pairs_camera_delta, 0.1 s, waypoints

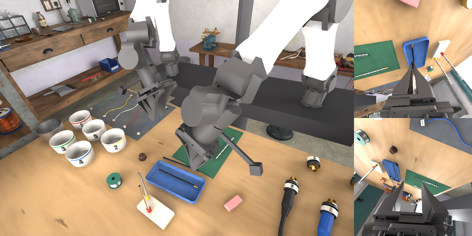R -67 -9 618, 42 90 12, 50 -34 79, 45. L 48 126 488, -48 64 60, -50 36 -79, 5. Camera 474, -10 -78 -62

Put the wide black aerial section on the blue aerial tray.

R: position x=+0 y=-1 z=+1 rotation rx=+0.3 ry=-0.3 rz=-0.6 | L: position x=-22 y=+29 z=-10 rotation rx=-0.8 ry=+0.6 rz=+1.2 grip=-5
